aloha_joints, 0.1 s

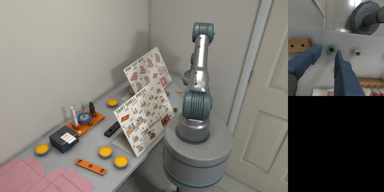R joints 83 53 92 3 37 -56, 105 -583 53, 2 4 -100, 50 86 5, 41. Torso joints 310. Base. Camera -8 939 1119, 24 -76 -60, -96 -30 0
[1.456, 0.925, 1.612, 0.050, 0.640, -0.971, 0.45, 0.310, 0.000, 0.000, 0.000]

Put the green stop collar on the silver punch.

[1.457, 0.960, 1.600, 0.052, 0.618, -0.974, 0.45, 0.310, 0.000, 0.000, 0.000]
